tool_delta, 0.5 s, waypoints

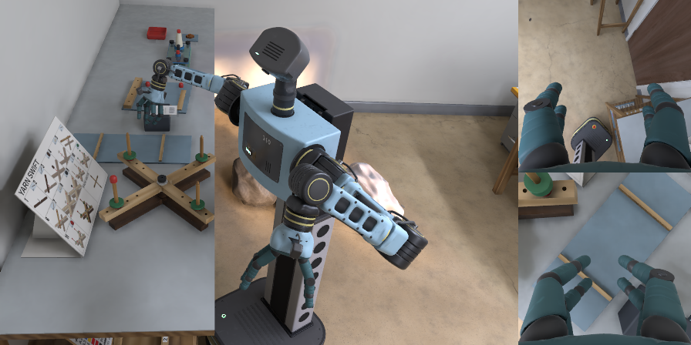R -376 1060 1671, -30 91 -30, -71 -1 70, 37, tips 19 -26 132, 19 26 131, -19 27 131, -19 -27 131. L 93 762 609, -21 88 -43, -98 -16 14, 112, tips 19 66 131, 19 -66 131, -19 -66 131, -19 66 131. Base. Camera 1196, 5 61 79, 100 -7 0

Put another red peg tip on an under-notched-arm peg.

R499501501501501500500t500500500i500500500m500499500r500501500 L499501498501500500500 B450413499
